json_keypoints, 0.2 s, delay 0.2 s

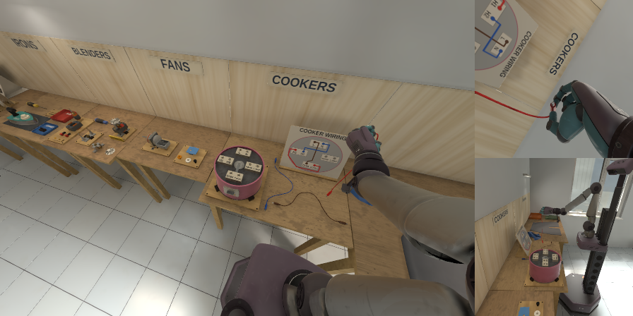R 565 -42 419, 84 -54 -8, 55 83 6, 1, tips 17 34 106, 20 56 108, 7 45 63, -10 43 56, -22 41 51. Base. Camera 9 188 795, 56 28 -78, 45 -89 0
{"arm": {"points": [464.5, 23.2, 428.1, 559.1, -50.7, 418.0, 570.5, -33.2, 419.2], "thumb": [17.4, 34.2, 106.1], "index": [20.1, 55.7, 107.6], "middle": [6.6, 44.6, 62.6], "ring": [-10.0, 43.1, 55.9], "little": [-21.7, 41.3, 50.8]}, "base": [0.0, 0.0, 0.000]}

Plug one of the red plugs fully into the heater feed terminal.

{"arm": {"points": [464.5, 23.2, 428.1, 559.3, -50.3, 418.1, 570.3, -33.6, 419.3], "thumb": [17.4, 37.6, 104.7], "index": [20.6, 49.1, 103.6], "middle": [6.6, 44.4, 63.2], "ring": [-10.2, 43.4, 55.6], "little": [-21.2, 41.1, 51.1]}, "base": [0.0, -0.1, 0.000]}
